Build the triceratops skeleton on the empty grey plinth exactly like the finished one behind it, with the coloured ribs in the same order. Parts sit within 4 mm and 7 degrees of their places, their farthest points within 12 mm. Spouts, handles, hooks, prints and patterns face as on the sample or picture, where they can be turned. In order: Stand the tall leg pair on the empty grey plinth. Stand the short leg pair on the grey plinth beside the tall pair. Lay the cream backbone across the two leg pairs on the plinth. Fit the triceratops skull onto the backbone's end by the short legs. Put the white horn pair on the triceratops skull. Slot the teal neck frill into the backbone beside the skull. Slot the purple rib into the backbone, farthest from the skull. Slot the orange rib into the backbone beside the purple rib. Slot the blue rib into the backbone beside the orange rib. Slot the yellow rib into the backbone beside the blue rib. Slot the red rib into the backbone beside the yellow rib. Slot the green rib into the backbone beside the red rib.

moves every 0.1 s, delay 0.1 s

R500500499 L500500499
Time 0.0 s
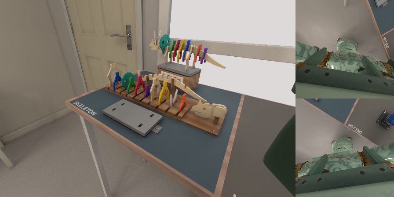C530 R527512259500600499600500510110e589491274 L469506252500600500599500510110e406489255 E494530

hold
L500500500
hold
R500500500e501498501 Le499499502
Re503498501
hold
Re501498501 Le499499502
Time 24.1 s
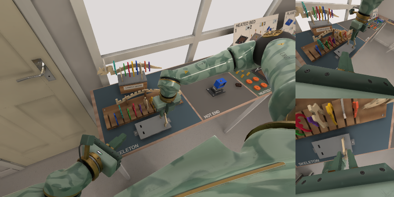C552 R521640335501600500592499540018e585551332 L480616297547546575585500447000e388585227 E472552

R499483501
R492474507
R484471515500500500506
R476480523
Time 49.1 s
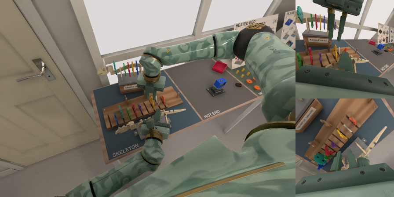C552 R506628351501600501598499482019e572549337 L514632335517515597598501482000e445607242 E472552

R514507520500484500500
R516512522500482500500
R516518521500481499500
R513523517500481499500
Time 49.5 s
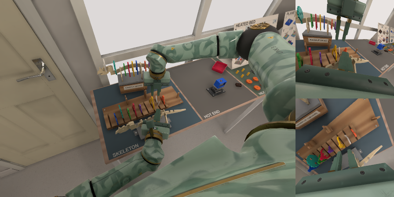C552 R512632359501600501600499506019e575549336 L514632335517515597598501482000e445607242 E472552

R508528512500480500500
R505530508500480500500
R503527504500484500500
R502521502501489500500
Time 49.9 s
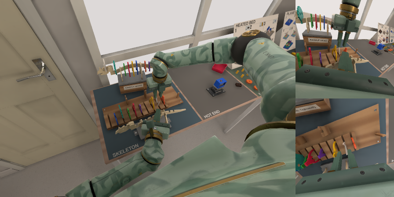C552 R515643363502600500594498533019e573553336 L514631335517515597598501482000e445607242 E472552

R501512501501494500500
hold
hold
hold
hold
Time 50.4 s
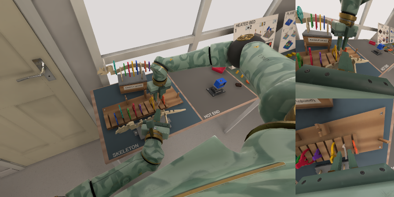C552 R515647364502600501591498540019e571556336 L514632335517515597598501482000e445607242 E472552

hold
R501501501
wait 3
R500507501499500500500
R500514501
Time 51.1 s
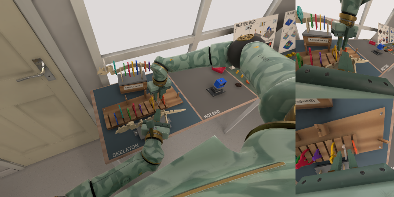C552 R516648364502600501592498540019e571556336 L514632335517515597598501482000e445607242 E472552

R501517500
R501515500
R500510500
R500504501
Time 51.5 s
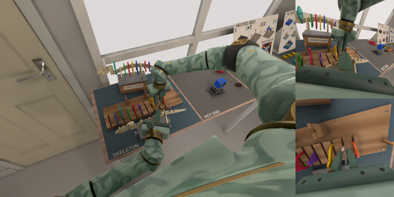C552 R516654364502600500591498540019e569559335 L514632335517515597598501482000e445607242 E472552

hold
R501500500500500501481
hold
hold
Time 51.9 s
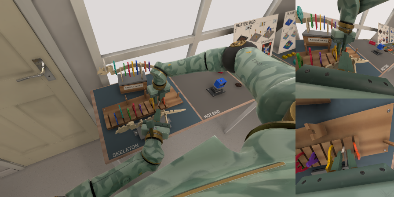C552 R516655364501600500591499540005e569560335 L514632335517515597598501482000e445607242 E472552

R500500501
R500499501
R500492501
R500483500
R499469499
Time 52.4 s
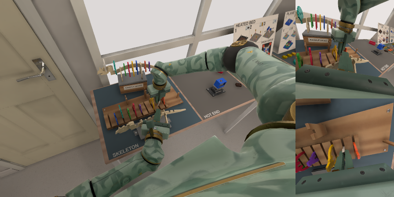C552 R516653364501600500591499540005e570559335 L514631335517515597598501482000e445607242 E472552

R498457497
R494450492500500499500
R490451486
R483459480
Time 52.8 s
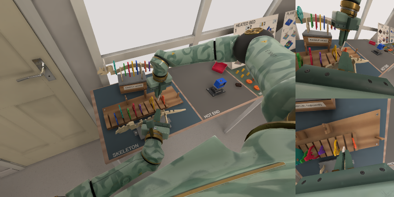C552 R514637362501600501592499540005e574550336 L514632336517515597598501482000e445607242 E472552

R480470475
R481483476
R483492480
R481497478
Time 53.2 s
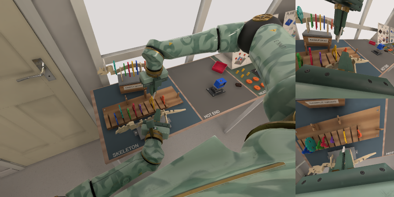C552 R507624353501600501592498540005e573544337 L514632336517515597598501482000e446607242 E472552

R477497472500500499500
R472496464
R468495460
R466496458
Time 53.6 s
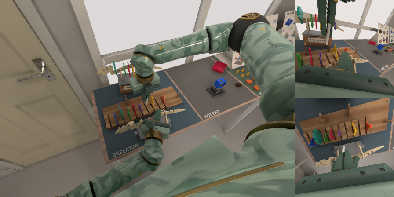C552 R497622342502600501592497540005e565544339 L514632335517515597598501482000e445607242 E472552

R466498458e463508501
R467500459e462510499
R471503463
R480507475500500500500
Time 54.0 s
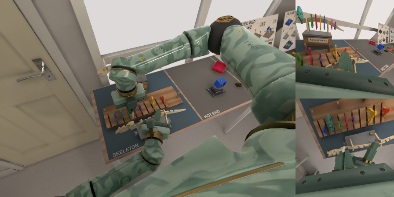C552 R483621324502600502592497540005e550547339 L514631336517515597598501482000e446607242 E472552

R490511488
R498509497
R500504500
hold
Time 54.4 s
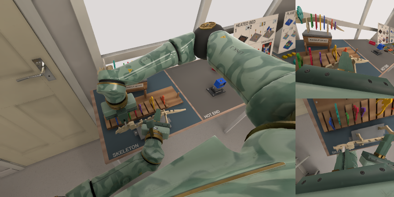C552 R477624317503600502592497540005e542549338 L514631335517515597598501482000e445607242 E472552

hold
R501502501501500499500
R501503501502500498500
R500505501501500498500
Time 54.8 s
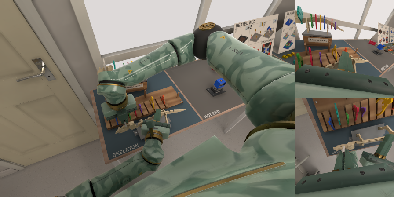C552 R477625317503600503592496540005e542550338 L514631335517515597598501482000e445607242 E472552

R500507501
R501508501
R501507501
hold
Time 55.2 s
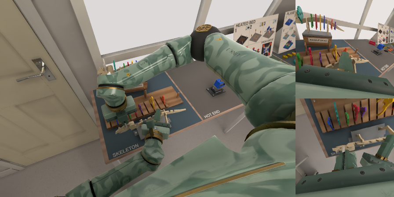C552 R477628317505600503592494540005e540551338 L514631335517515597598501482000e445607242 E472552

R501502500
hold
hold
R500503501
R500505500
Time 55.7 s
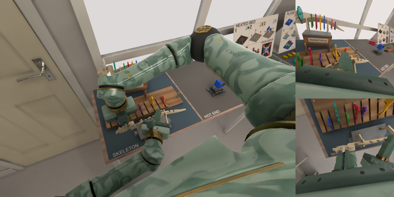C552 R477628317504600503592495540005e540551338 L514631335517515597598501482000e445607242 E472552

R500507500
R501508500
R501509501
R500509501
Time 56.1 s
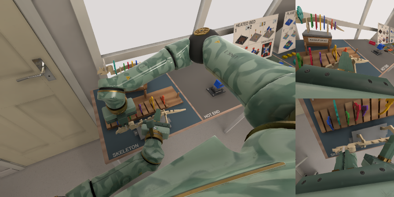C552 R477631317505600503592494540005e540553337 L514631335517515597598501482000e445607242 E472552

R500507501
hold
R501503501
hold
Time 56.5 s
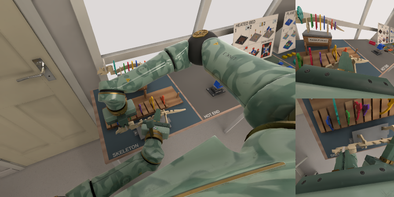C552 R477632317505600503592494540005e539554337 L514631336517515597598501482000e445607242 E472552

hold
R501501501
R500500501500500500510
R500500501500500500505
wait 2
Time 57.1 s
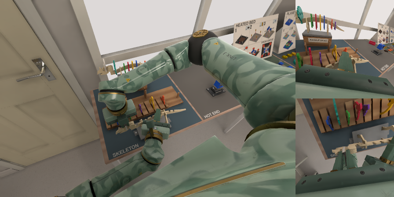C552 R476632317505600503592494540010e539554337 L514631335517515597598501482000e445607242 E472552

R501498501
R501492501
R500484501500500500514
R499474503
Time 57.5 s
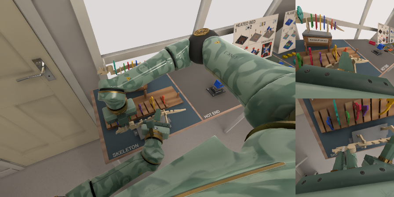C552 R477630317505600503592494540012e540553337 L514631335517515597598501482000e445607242 E472552

R497469508
R492480522499500501500
R487495535
R488506535499500501500e498506499
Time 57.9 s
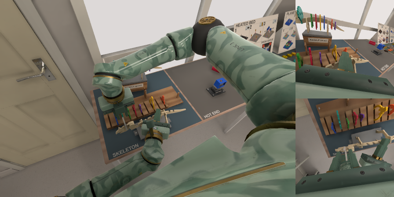C552 R474621323504600503592495540024e540546338 L514631336517515597598501482000e445607242 E472552

R490509527
R492513524500500501500
R490516527500500502500
R489524531499500502500
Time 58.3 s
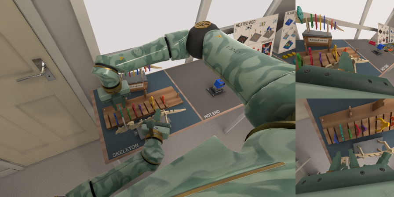C552 R470625335503600502592496540024e538549338 L514631336517515597598501482000e445607242 E472552

R489530531
R493528521499500501500
R497521510
R500511503
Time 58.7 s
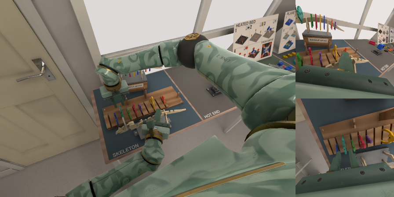C552 R466636345502600500592498540024e533555335 L514631335517515597598501482000e446607242 E472552

R500505501
hold
hold
hold
R501507500
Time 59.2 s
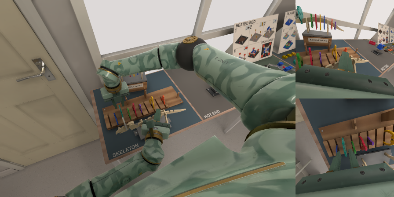C552 R466638345502600500592499540024e532557335 L514631335517515597598501482000e445607242 E472552

R501514500501500501500
R501519500
R501517501
R500511501
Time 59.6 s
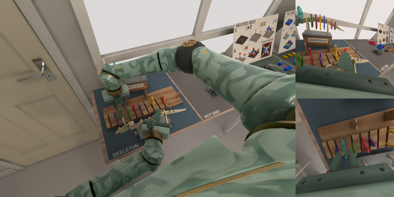C552 R466643345501600501592499540024e532560334 L514631335517515597598501482000e445607242 E472552

hold
hold
R500499500500500500476
hold
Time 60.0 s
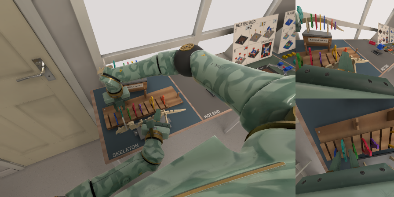C552 R466646345501600501592499540024e532561333 L514631335517515597598501482000e445607242 E472552

hold
hold
R501499500
R501493500
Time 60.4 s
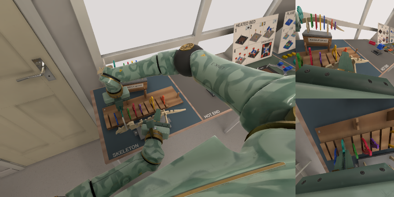C552 R466646345501600501592499540005e532561333 L514631335517515597598501482000e445607242 E472552

R502485500
R506473495
R512464488
R519460481499499500500
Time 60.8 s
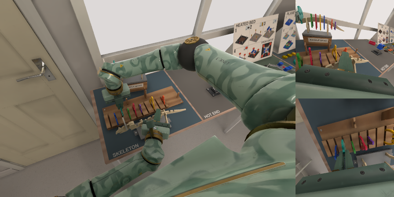C552 R468637343501600501592499540005e534557335 L514631335518515597598501482000e446607242 E472552

R524460477e528478509
R526462475e529479507
R526465474e527480505
R523472477e522483503 L500507499
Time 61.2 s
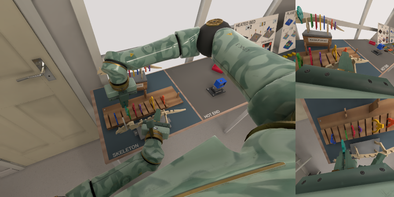C552 R477621334500600501591500540005e545548339 L514631335517515597598501482000e445607242 E472552

R519479482e515489501
R516484485
R515490485
R515508486
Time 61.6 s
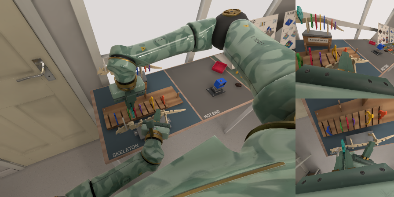C552 R484613326500600501592500540005e553542340 L514632335518515597598501482000e445607242 E472552

R513525488
R509529492
R504521497
R501511500
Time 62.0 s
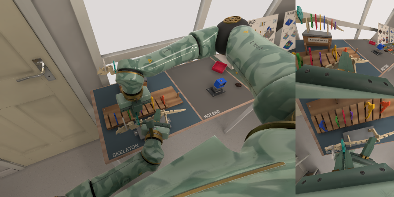C552 R489621322501600500591499540005e556546339 L514632335518515597598501482000e445607242 E472552

hold
hold
hold
R500502500500501499500
R499504500
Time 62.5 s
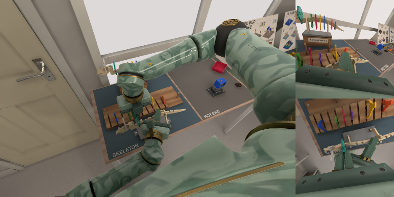C552 R489623322500600500592499540005e556548339 L514632335518515597598501482000e445607242 E472552

R499506500
R500508501501500500500
R501510501
R501511501
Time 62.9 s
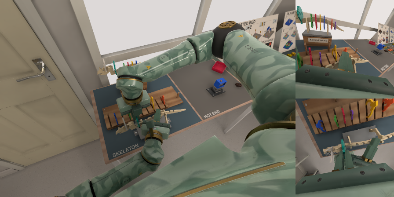C552 R488626322501600501592498540005e555549339 L514632335518515597598501482000e445607242 E472552

R500511500
R501512500
R501512501
R501512501
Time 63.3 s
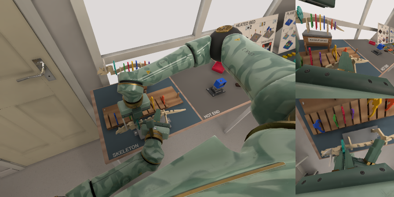C552 R488631322501600501592498540005e554552339 L514632335518515597598501482000e445607242 E472552

R501508500
hold
hold
R500502501
R500501501499500500513
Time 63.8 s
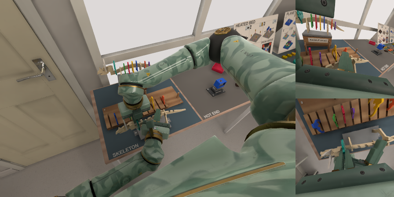C552 R488632322501600501592498540005e554553338 L514632336518515597598501482000e445607242 E472552

R500500500
R500499500500500500500
hold
R500498501
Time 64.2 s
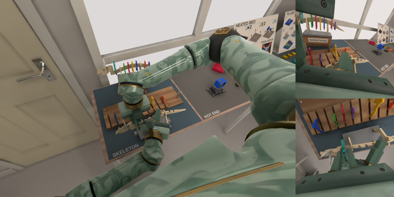C552 R488632321501600501592499540018e554553338 L514632335518515597598501482000e445607242 E472552

R500492501
R500484502
R501475510
R502473521500500500506
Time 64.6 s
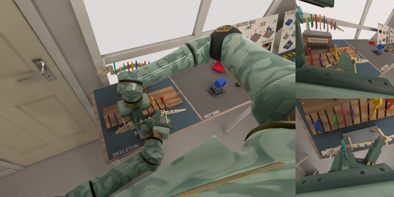C552 R488629322501600501592498540018e554551339 L514632335518515597598501482000e445607242 E472552

R503489536
R504509545
R504521544
R503523537
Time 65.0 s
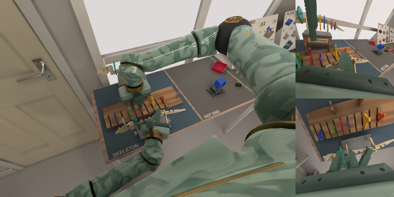C552 R489624335502600501592498540024e557547339 L514632335518515597598501482000e445607242 E472552

R502520528
R502517521
R502524521500500501500
R502531522
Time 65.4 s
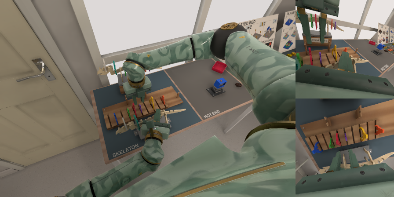C552 R491633347502600500592498540024e557550339 L514632335518515597598501482000e445607242 E472552

R502530516
R501522508
R500512502
hold
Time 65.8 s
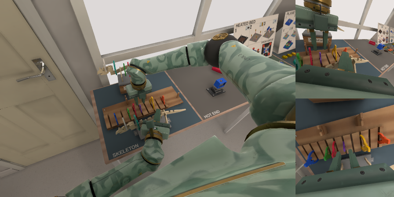C552 R491644353501600500592499540024e554557337 L514632335518515597598501482000e445607242 E472552

hold
hold
R500504500
R500509500
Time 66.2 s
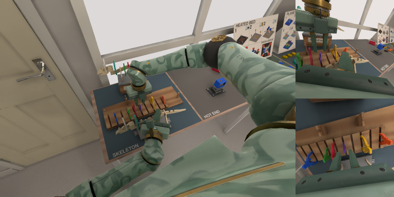C552 R491645354501600500592499540024e554557337 L514632335518515597598501482000e445607242 E472552

R500512500500499500500
R501511501
R500507500
hold
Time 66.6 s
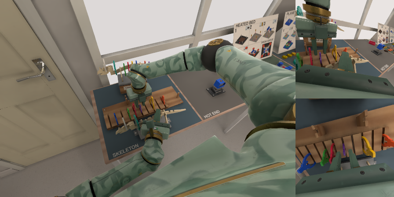C552 R491649354501600500591499541024e553560337 L514632335518515597598501482000e445607242 E472552

hold
R501500501500500500476
hold
hold
